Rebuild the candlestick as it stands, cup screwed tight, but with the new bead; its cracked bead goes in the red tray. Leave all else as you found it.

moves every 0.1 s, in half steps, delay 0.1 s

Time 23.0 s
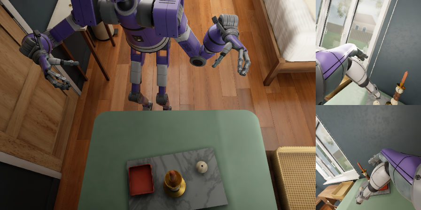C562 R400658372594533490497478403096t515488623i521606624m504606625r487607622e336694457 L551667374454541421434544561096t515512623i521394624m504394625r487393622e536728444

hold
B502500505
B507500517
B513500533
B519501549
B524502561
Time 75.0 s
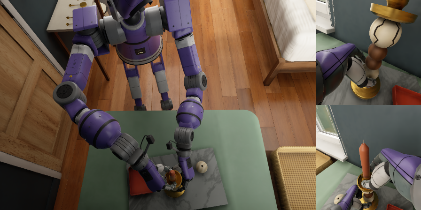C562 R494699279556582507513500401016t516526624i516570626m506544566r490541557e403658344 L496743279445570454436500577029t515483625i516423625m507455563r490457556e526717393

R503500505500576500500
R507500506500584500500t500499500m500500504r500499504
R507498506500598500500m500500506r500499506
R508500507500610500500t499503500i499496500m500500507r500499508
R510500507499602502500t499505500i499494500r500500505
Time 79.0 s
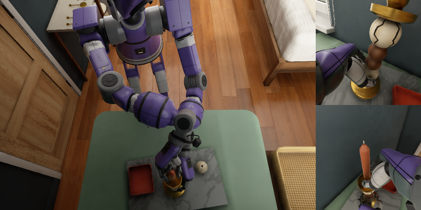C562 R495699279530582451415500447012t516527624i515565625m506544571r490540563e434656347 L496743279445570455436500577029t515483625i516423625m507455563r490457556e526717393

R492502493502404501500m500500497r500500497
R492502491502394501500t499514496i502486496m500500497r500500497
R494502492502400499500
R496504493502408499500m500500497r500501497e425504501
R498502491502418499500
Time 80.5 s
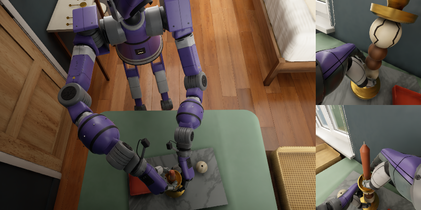C562 R495698279552582523540500408012t514528624i515566626m506545563r490542556e408662344 L496743279445570455436500577029t515483625i516423625m507455563r490457556e526717393

R496504499500506500500t501500500i500499500
R496504501500526500500t500499500i500501500
R497504503500546500500t500498500i500501500
R498502506502556501500t499498500i500502500e479468502
R500502506502560501500t500497500i500502500e496488501
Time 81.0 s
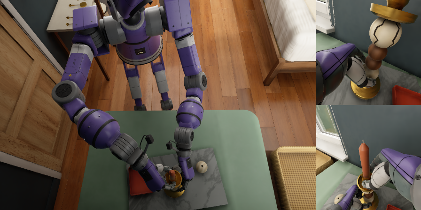C562 R494699279556582509515500401016t515526624i515569626m506545563r490542556e403657344 L496743279445570455436500577029t515483625i516423625m507455563r490457556e526717393

R502502507500570500500t500497500i500503500
R505500506500578500500
R507498506500588500500i500501500m500499504r500499504
R508500507500602500500m500500506r500499505
R509500505498606499500t500505500i500493499m500499510r500498509
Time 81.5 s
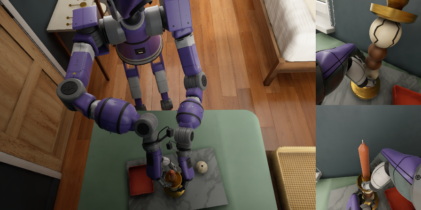C562 R494699279549582469446501416020t515523624i515572626m506544567r490541560e415655344 L496743279445570455436500577029t515483625i516423625m507455563r490457556e526717393

R509502505499596502500i500492499
R509502505501584502500t500505500
R507502504501570502500t501501500i501499500
R505502506502542501500t501507499i501495499m500500499r500500499
R501502502502508501500t502512497i502489497m500500497r500500497
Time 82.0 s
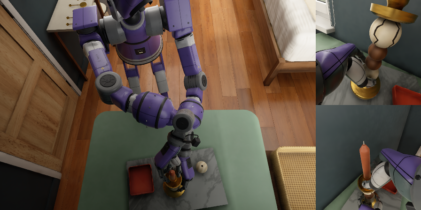C562 R495698280520582446406500466013t514527625i515567626m506543574r490540566e445657351 L496743279445570455436500577029t515483625i516423625m507455563r490457556e526717393

R495502496500470500500t502514496i502485496
R493502496500440500500m500500497r500500497
R491502495500422500500t501513496i502485495m500500497r500500497 Lt499473494
R492502491502406501500t501514496i502486496m500500497r500500497
R493502490502394501500m500500497r500500497
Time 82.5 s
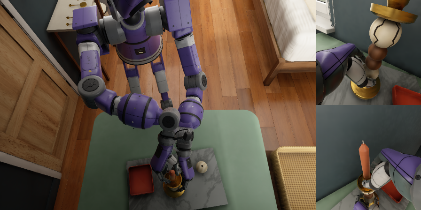C562 R495699279546582467442500418012t515527624i516565625m506543568r490540560e421655345 L496743279445570455436500577029t515483625i516423625m507455563r490457556e526717393

R494502492502398501500
R496502493502406499500i501486496m500500497r500501497
R498502491501416498500e451504502
R498502491501426498500m500500497
R500500492501436498500m500501498r500501499
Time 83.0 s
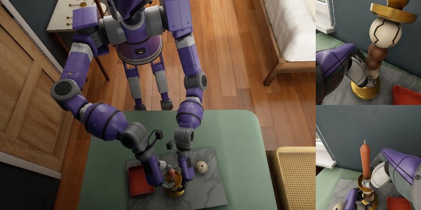C562 R495699279556583505508501400011t516528624i515566625m507543565r490541557e404656344 L496743279445570455436500577029t515483625i516423625m507455563r490457556e526717393

R501500490501440498500
R502500494499450498500
R501496496499470498500m500501499r499501499
R501494498
hold
